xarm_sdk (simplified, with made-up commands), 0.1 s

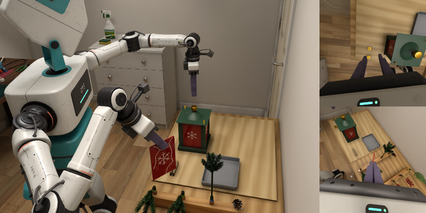R 441 -196 335, 43 34 -84, 63 -78 1, 2. L 558 392 213, 1 -2 -100, 2 -100 2, 44. Base. Camera 524 -963 924, -9 86 -50, 100 6 -7
right.set_servo_cartesian([441.1, -195.6, 335.5, 179.6, -33.0, 39.1])
right.set_gripper_position(13)
left.set_servo_cartesian([557.8, 391.6, 213.0, 179.1, -0.8, 1.4])
left.set_gripper_position(292)
base.move(0.0, 0.0, 0.0)

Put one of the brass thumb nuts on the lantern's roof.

right.set_servo_cartesian([440.9, -195.6, 335.7, 179.6, -33.0, 39.1])
right.set_gripper_position(0)
left.set_servo_cartesian([560.5, 403.7, 153.7, 180.2, 0.3, 5.0])
base.move(-0.1, 0.0, 0.0)
